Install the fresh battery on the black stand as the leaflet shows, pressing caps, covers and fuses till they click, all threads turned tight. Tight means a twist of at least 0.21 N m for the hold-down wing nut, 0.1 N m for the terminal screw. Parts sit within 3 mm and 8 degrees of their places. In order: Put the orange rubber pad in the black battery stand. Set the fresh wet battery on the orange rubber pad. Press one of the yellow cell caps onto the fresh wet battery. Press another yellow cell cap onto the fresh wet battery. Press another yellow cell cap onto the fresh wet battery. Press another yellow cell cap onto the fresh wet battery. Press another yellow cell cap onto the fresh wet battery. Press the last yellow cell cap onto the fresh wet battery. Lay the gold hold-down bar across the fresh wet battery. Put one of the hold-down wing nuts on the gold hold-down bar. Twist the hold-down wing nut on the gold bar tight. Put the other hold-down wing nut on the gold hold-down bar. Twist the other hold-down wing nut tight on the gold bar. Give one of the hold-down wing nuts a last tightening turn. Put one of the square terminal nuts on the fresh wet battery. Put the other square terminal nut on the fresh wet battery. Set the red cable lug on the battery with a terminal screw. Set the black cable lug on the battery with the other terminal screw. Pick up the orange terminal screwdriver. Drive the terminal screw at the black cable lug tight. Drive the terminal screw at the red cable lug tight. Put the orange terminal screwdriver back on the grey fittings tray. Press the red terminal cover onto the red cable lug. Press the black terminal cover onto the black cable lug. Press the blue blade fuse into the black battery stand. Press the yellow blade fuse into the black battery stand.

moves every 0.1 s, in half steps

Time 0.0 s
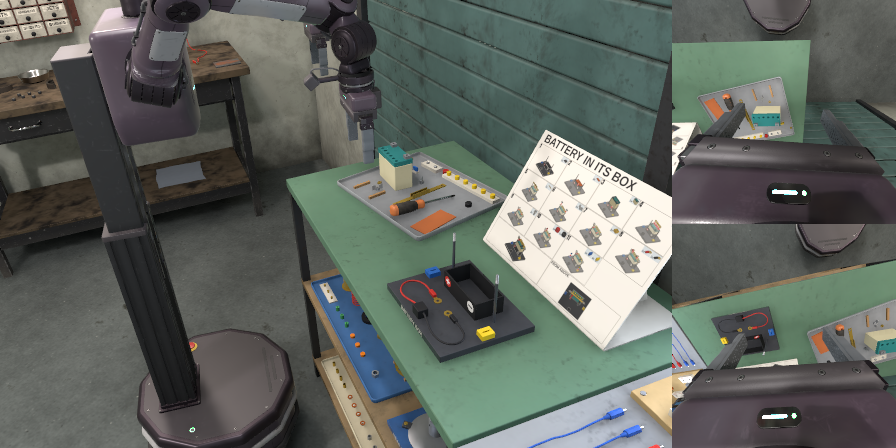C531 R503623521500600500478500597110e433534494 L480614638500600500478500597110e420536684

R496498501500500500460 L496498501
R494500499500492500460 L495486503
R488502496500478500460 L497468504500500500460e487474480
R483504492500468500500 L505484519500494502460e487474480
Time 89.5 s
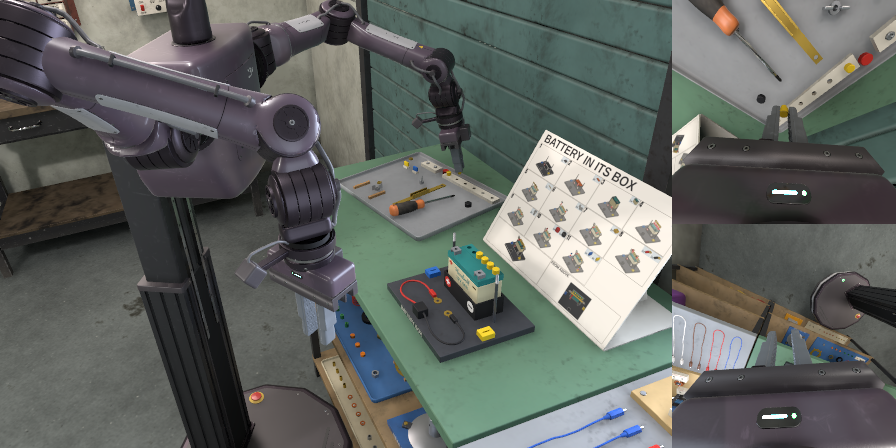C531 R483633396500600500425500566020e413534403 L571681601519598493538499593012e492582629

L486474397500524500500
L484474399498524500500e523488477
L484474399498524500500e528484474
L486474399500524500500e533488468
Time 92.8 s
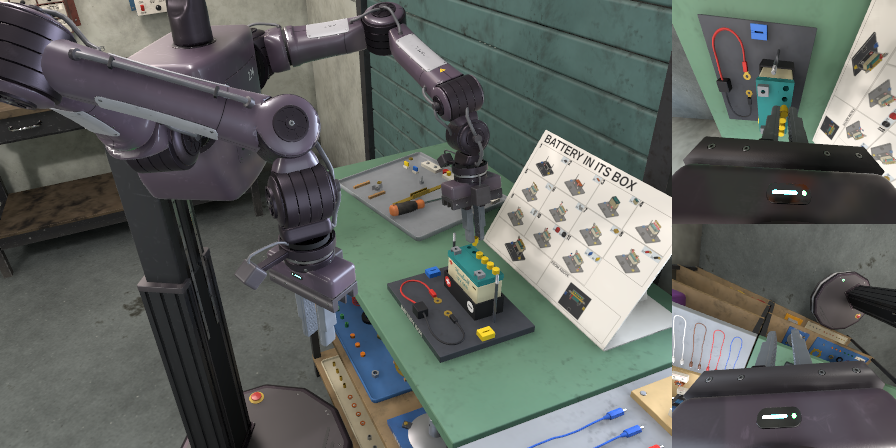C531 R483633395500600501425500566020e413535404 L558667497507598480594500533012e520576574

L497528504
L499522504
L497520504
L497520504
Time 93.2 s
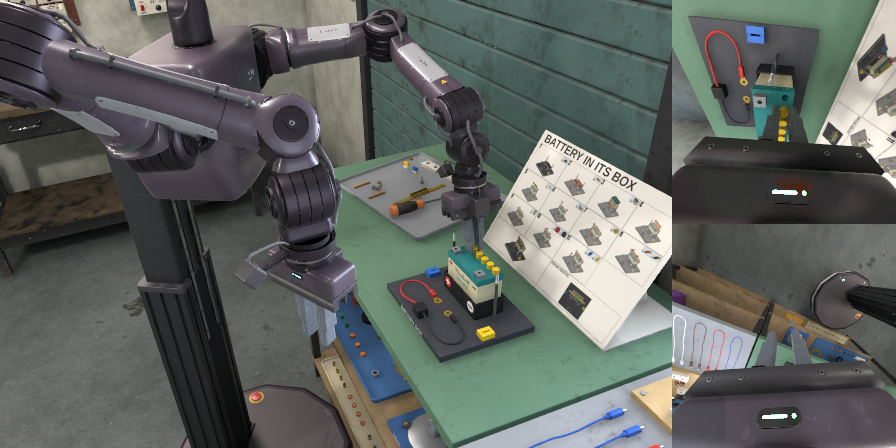C531 R483633395500600501425500566020e413535404 L558674497507598480595500533012e520579573

L497522504
L497530504502500500500
L497530504
hold
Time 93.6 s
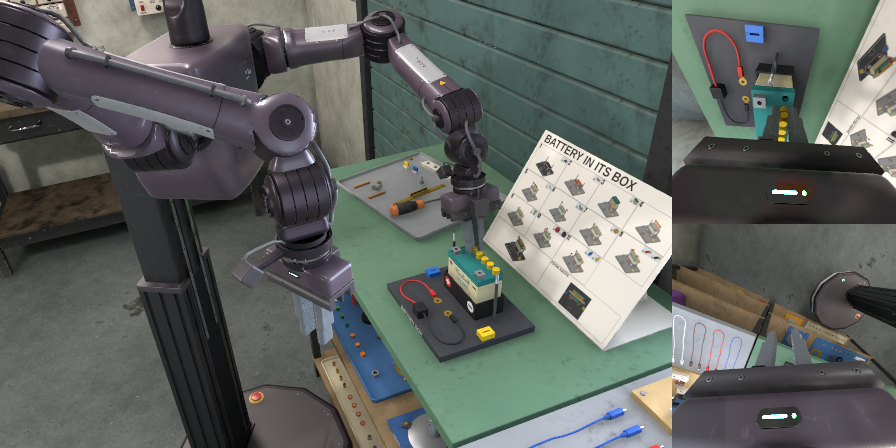C531 R483633396500600500425500566020e413535403 L558674497508598480594499533012e520580573

hold
hold
L495522503
L495512505
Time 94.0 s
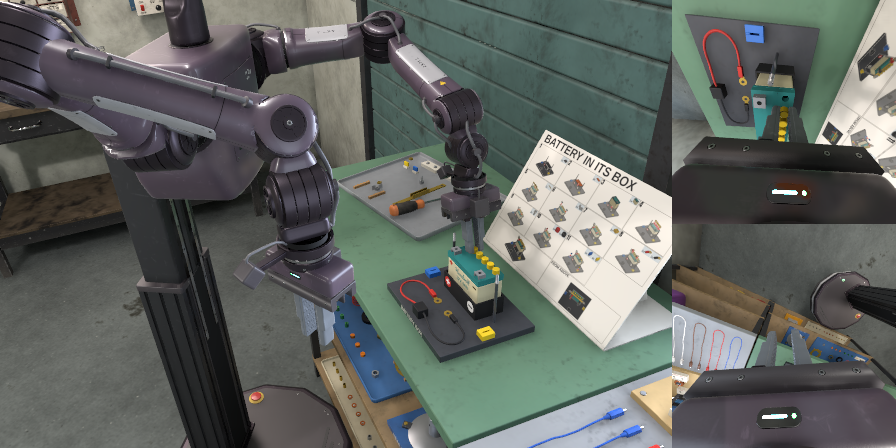C531 R483633396500600501425500566020e414535403 L558674497508598480594499533012e520580572

L495504503
L495498503
L495496503
hold
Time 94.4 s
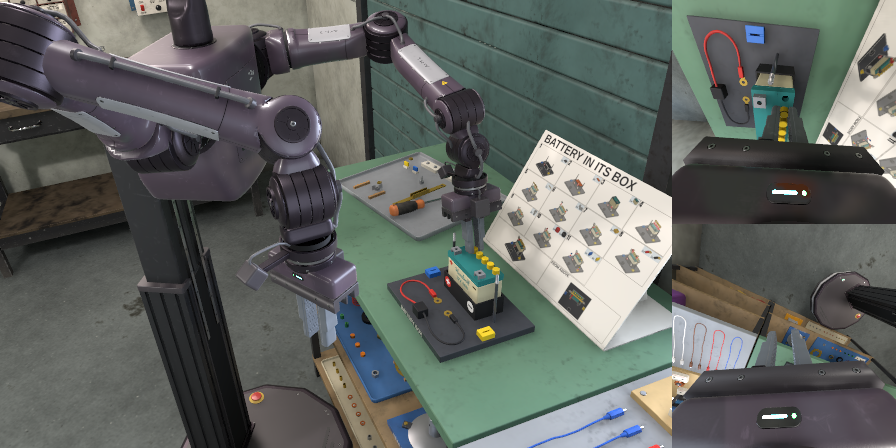C531 R484633395500600501425499566020e413535404 L558674497507598481595500533012e520580573

hold
L497496504
hold
hold
L497498504500500500511
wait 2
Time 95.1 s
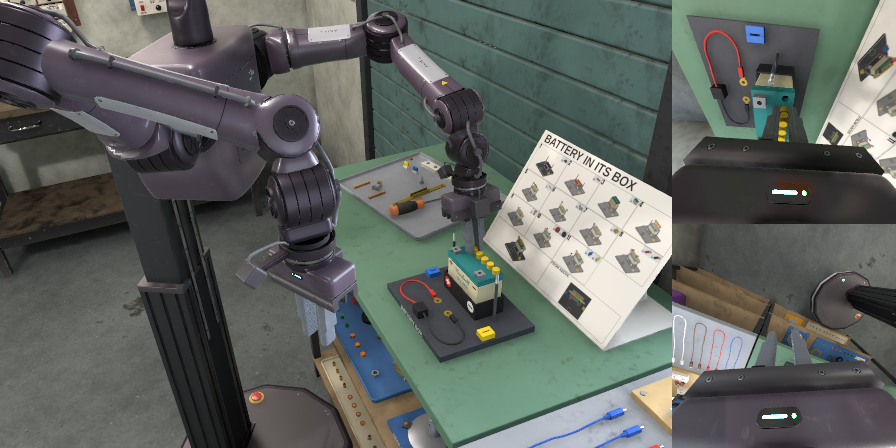C531 R483633395500600501425500566020e412535404 L558674497507598480595500533012e520580573

hold
hold
hold
hold
hold
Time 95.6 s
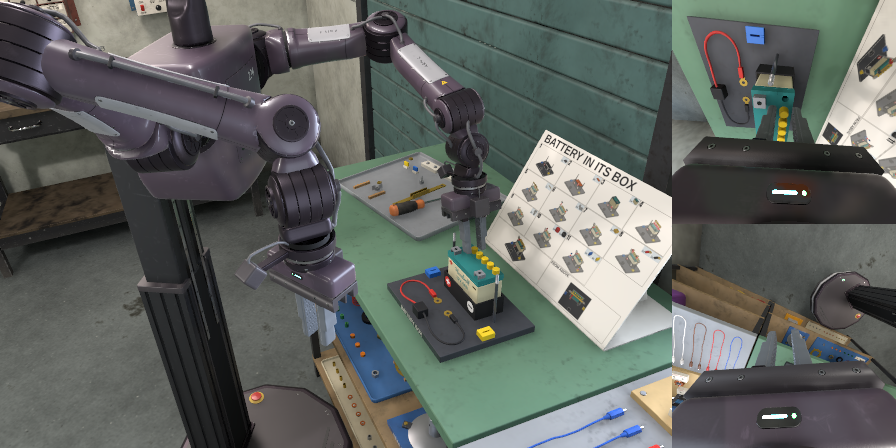C531 R483633395500600501425500566020e413535404 L558674497507598481595500533022e520580573

L497476504
L498454514500500500505e498474512
L501454547e495468538
L502468583
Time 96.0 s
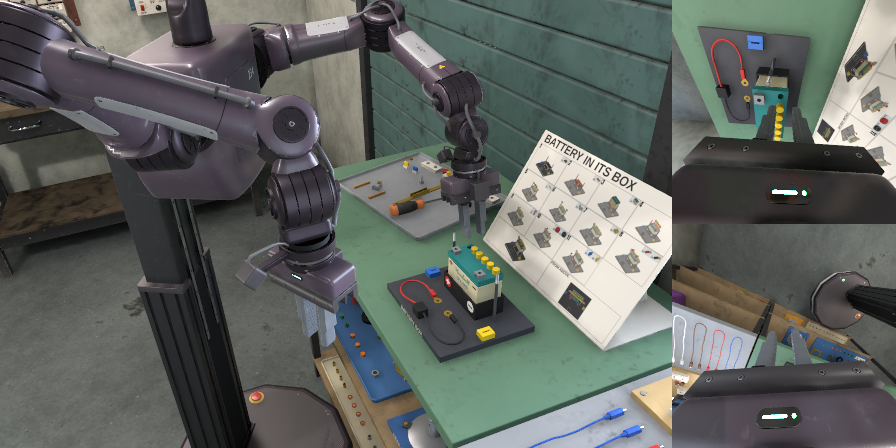C531 R483633395500600501425499566020e413534403 L559666504507598481595499533022e520575578

L505484606
L508498612
L508512612
L507516610e474502569
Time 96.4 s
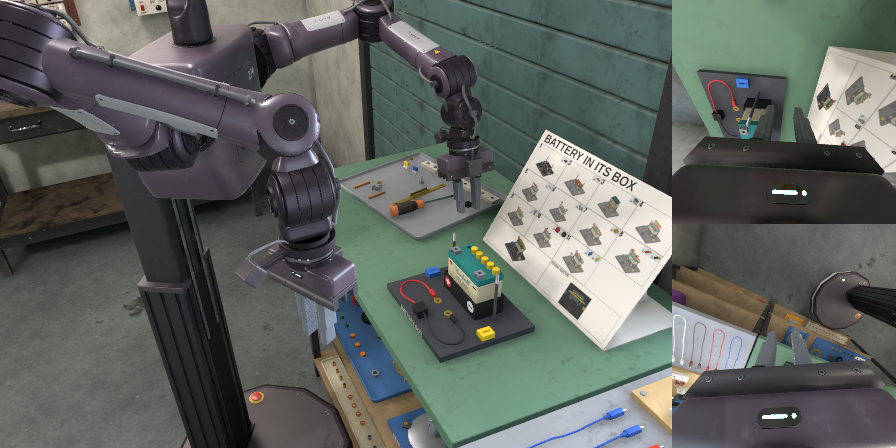C531 R483633396500600500425500566020e413535403 L561667528507598480595500533027e515574597

L505520610e470500566
L507520610e469506562
L507522610e468510558
L506524612e469508548
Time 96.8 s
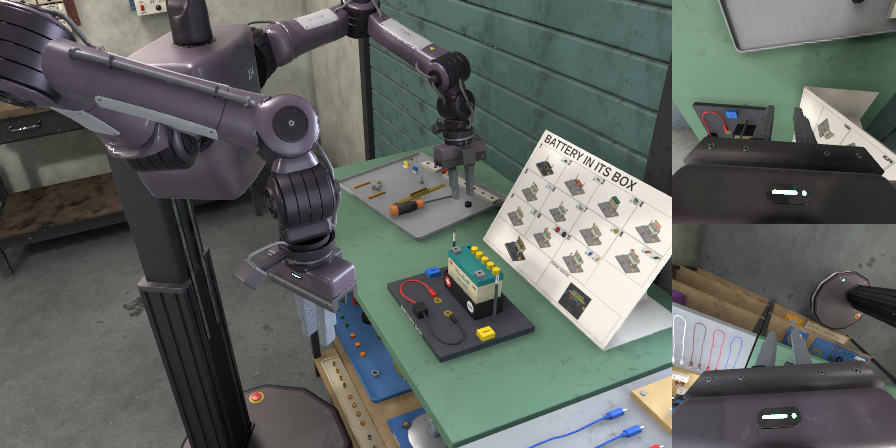C531 R483633395500600501425499566020e413535403 L562671548507598480595500532027e508575611

L508524612
L509522610
L507522608
L507522608
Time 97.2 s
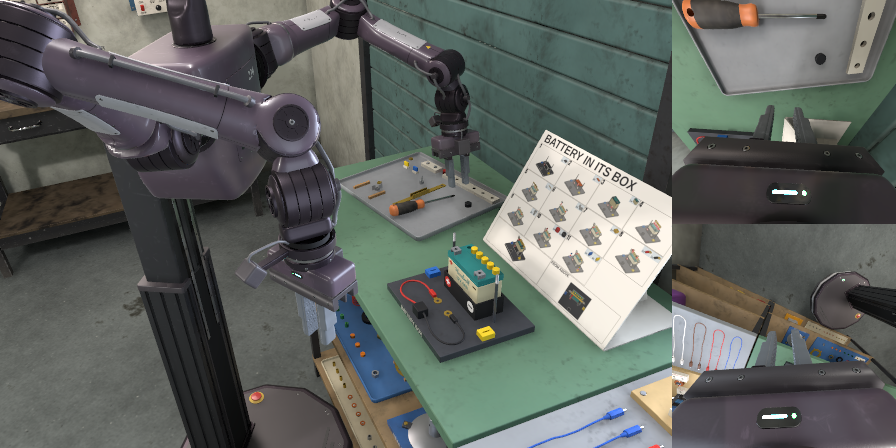C531 R483633396500600500425500566020e413535403 L564677576507598480595500532027e500577621

L507522608
L507522610
L507522610
L505522608
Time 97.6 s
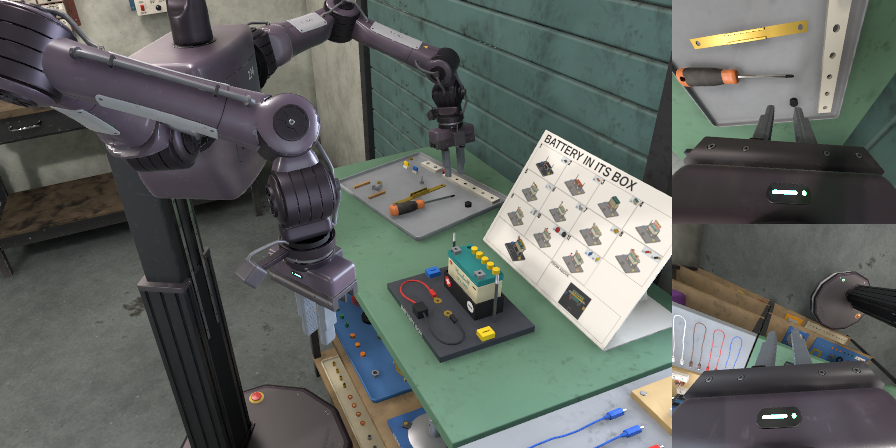C531 R483633396500600500425500566020e413535403 L566682600507598480595500533027e495580626

L505522608
L507522608e505524497
L507522606
L506522600
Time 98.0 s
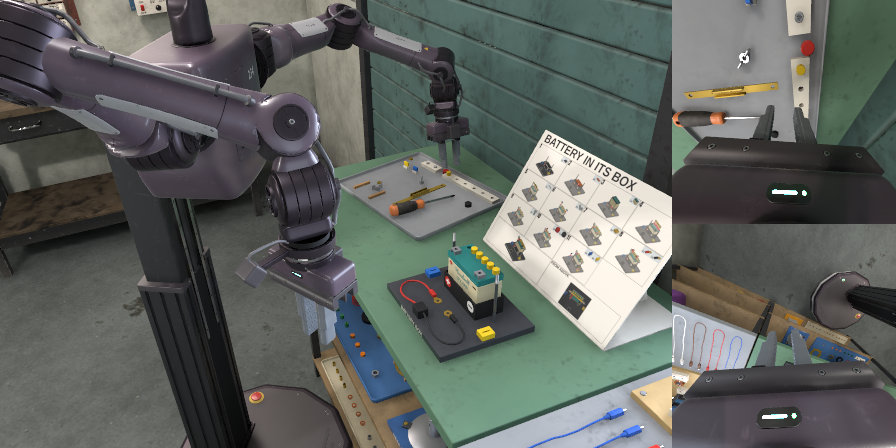C531 R483633396500600500425500566020e413535403 L568687624507598480595500533027e495585626

L505518579
L504514555
L500506526
hold
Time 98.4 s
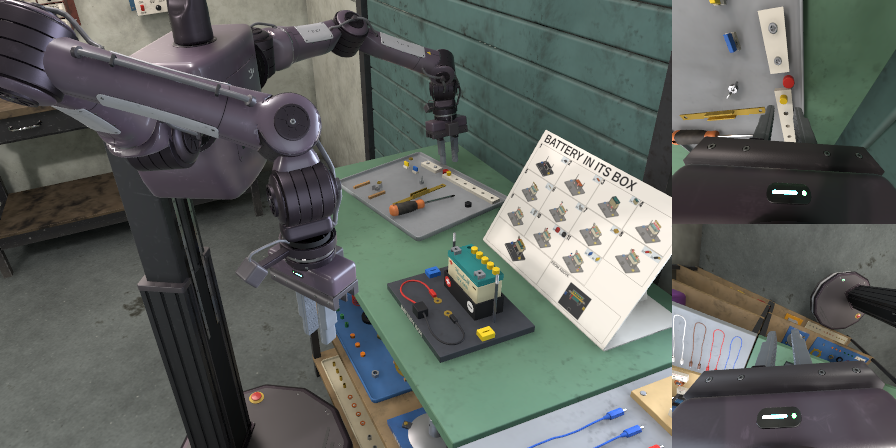C531 R484633396500600500425500566020e413535403 L569690634507598480595500532027e499588623

hold
hold
L498498500
L498510500
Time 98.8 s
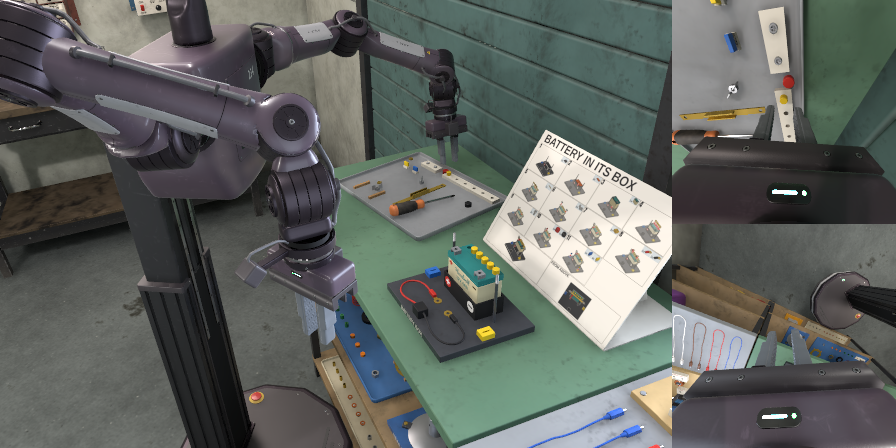C531 R483633396500600500425500566020e413535403 L569690634507598480595500533027e498588623

L496528497
L497538495
L496536497
L496526499
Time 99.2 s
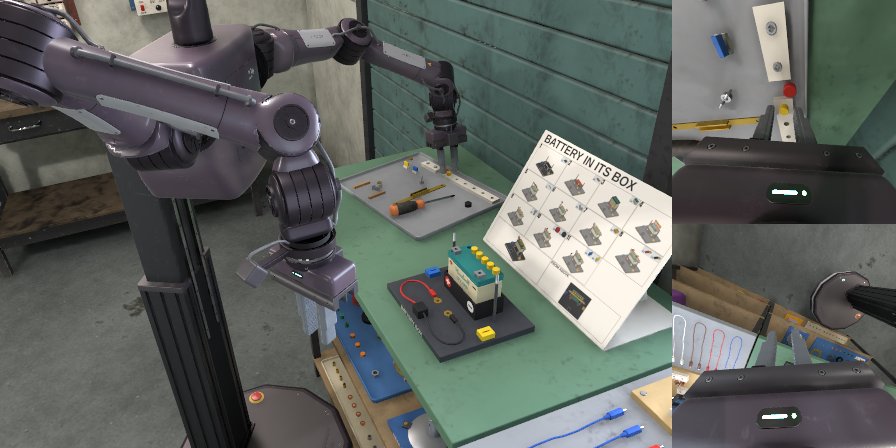C531 R484633396500600500425500566020e413535403 L569698633507598480595500533027e500593621

L496510499
hold
hold
L498498500500500500473
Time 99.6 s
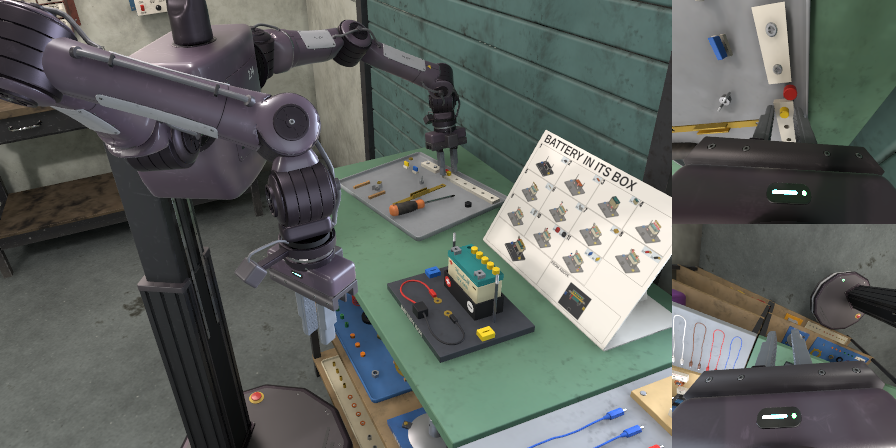C531 R483633396500600500425500566020e413535403 L569699633507598480595500533027e500594620

L498498500
hold
hold
hold
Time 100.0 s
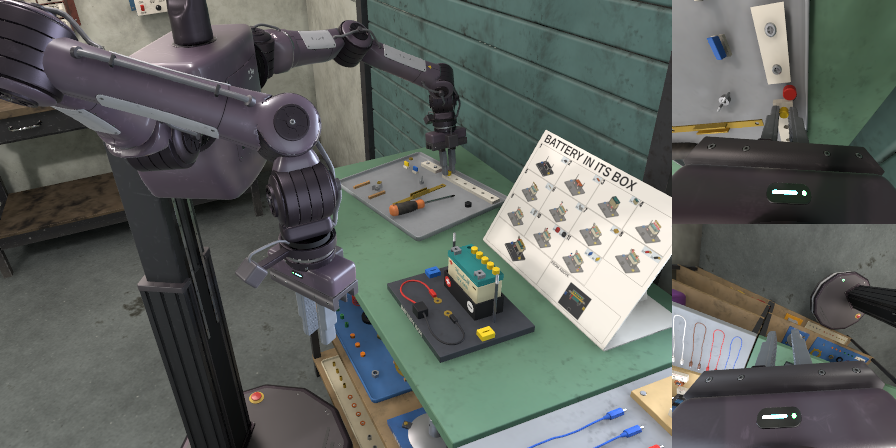C531 R484633396500600500425500566020e413535403 L569699634507598480595500533013e500594620

hold
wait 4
L496496497
hold
L496496497
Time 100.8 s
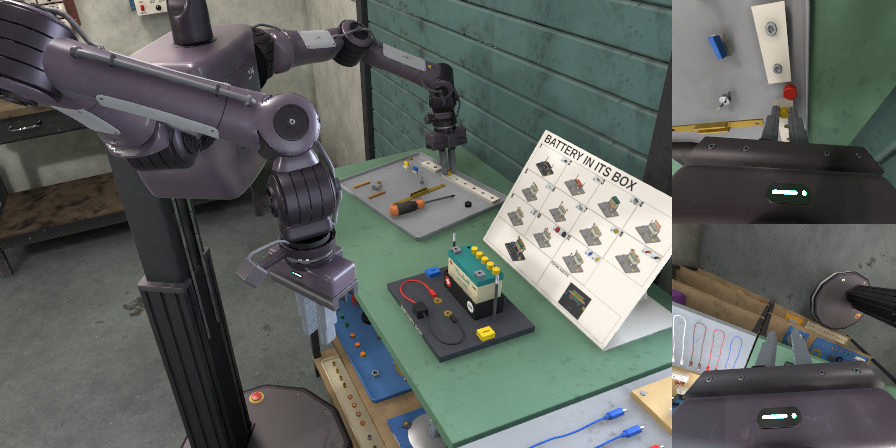C531 R484633396500600500425500566020e413535403 L569699633507598480595500533013e500594620

hold
hold
L496476497
L497452493
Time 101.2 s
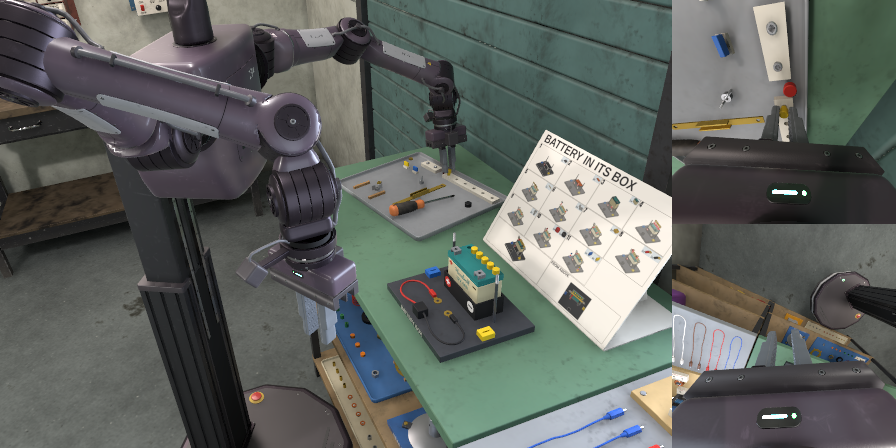C531 R484633396500600500425500566020e413535403 L569696633507598481595500533013e500593621

L494434471
L491430446
L489444420
L487464403
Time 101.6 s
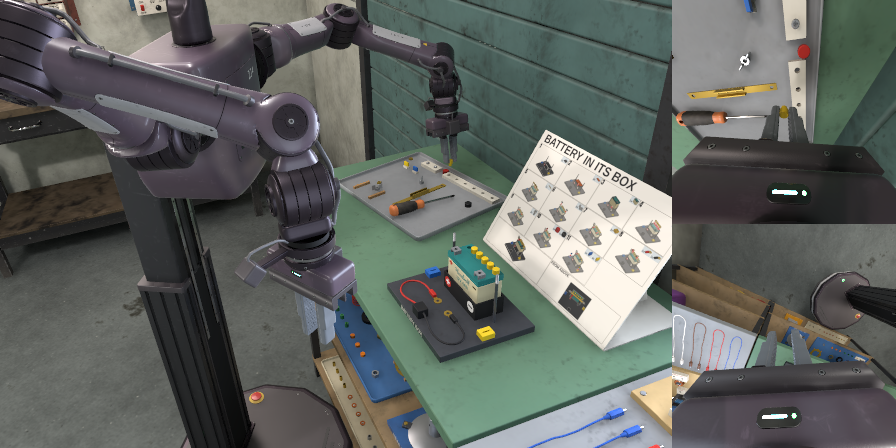C531 R483633396500600500425500566020e413535403 L567683620507598481595500533013e494585627

L489474395
L489476395
L489476395e509488493
L487476395e514490488
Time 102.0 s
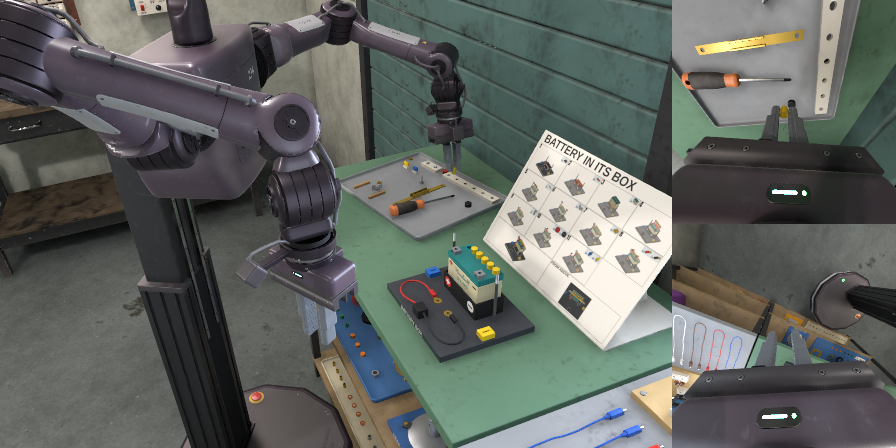C531 R484633396500600500425500566020e413535403 L565678597507598481595500533013e493582628

L487476395e520492487
L486478397e525494481
L488478397e530494476
L489478395e533494470
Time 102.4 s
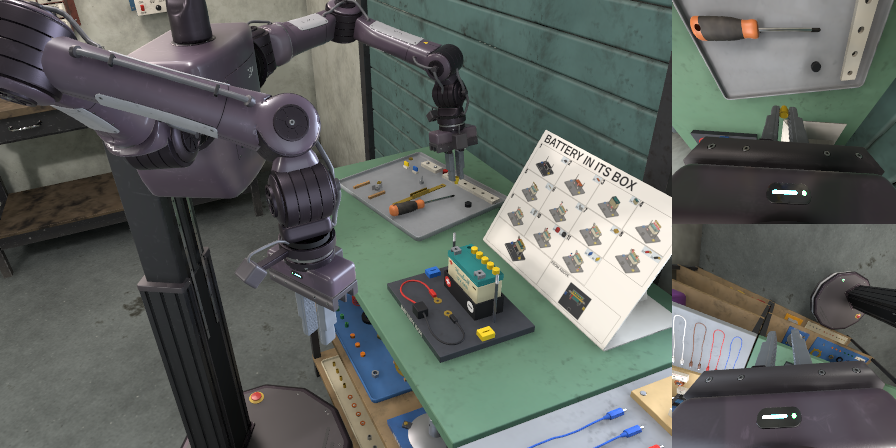C531 R483633396500600500425500566020e413534403 L563674574507598481595500533013e497581625

L489476395e536494463
L488476397e538494457
L488474397e539492453
L486476397e540492447
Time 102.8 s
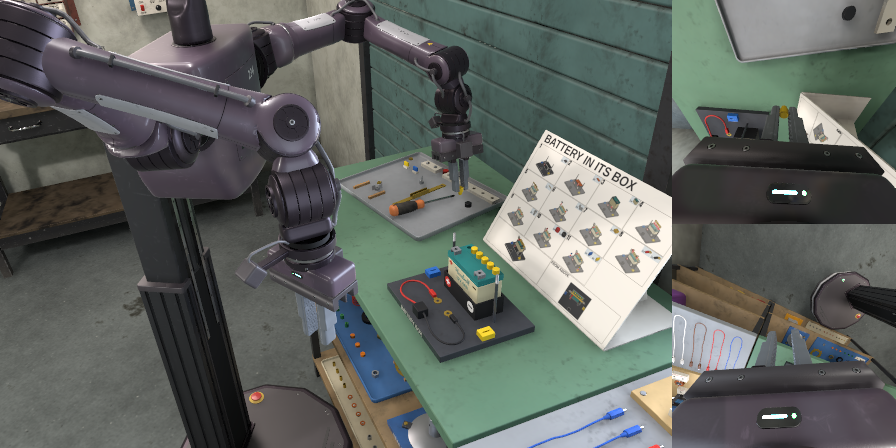C531 R483633396500600500425500566020e413534403 L561669551507598481595500533013e505579616

L488476397e538492445
L488476397e537492439
L488478397
L488478397
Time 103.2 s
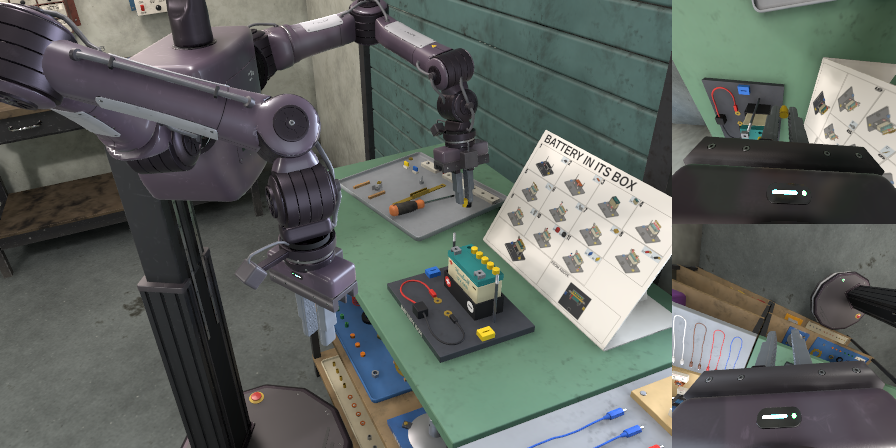C531 R483633395500600500425500566020e413535404 L559664528507598481595500533013e513577603

L488484397
L488490399
L489496408e522498418
L491504422
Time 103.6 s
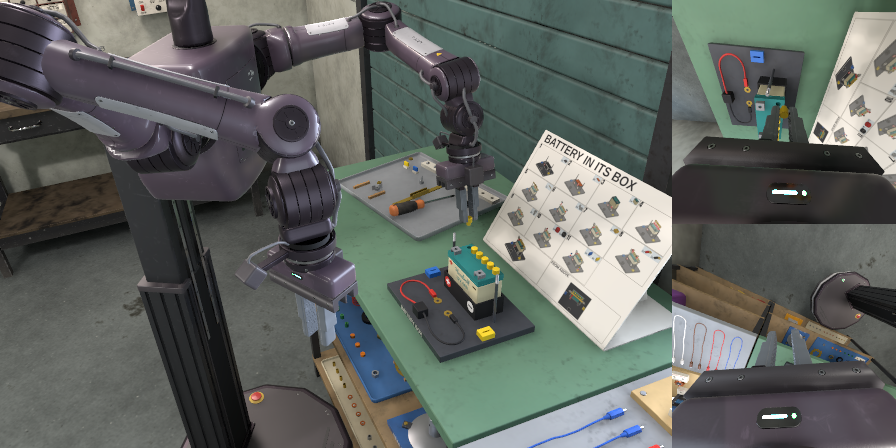C531 R483633395500600501425500566020e413535404 L557662506507598481595500533013e519577586

L493518452
L496530483
L498520502
L499506506
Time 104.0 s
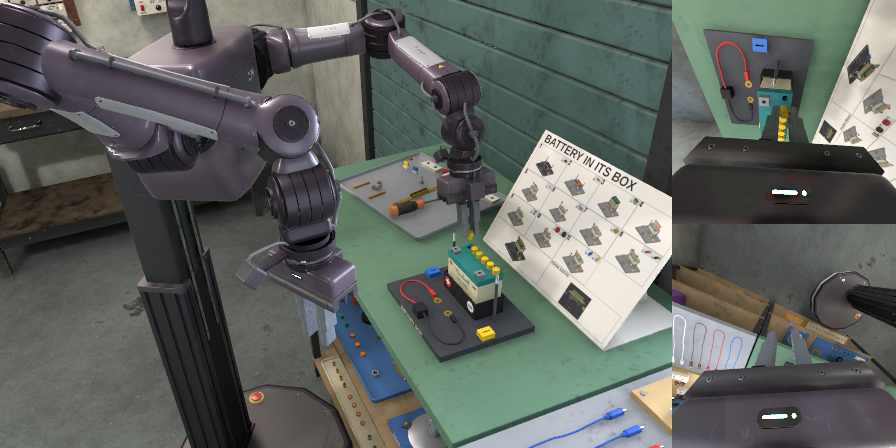C531 R484633396500600501425500566020e413535404 L557667502507598481595500533013e520580580

L497500504
hold
hold
hold
